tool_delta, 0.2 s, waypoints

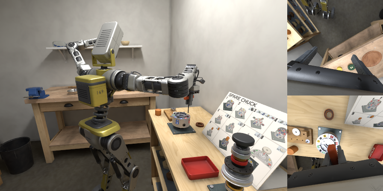R 276 317 883, -1 100 -1, 46 -1 -89, 15. L -319 98 1386, 0 100 0, -78 0 62, 110. Base. Camera 509, -1 28 96, 100 3 0

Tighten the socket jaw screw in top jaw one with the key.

R500500511500500500485 L500500500 B500500500
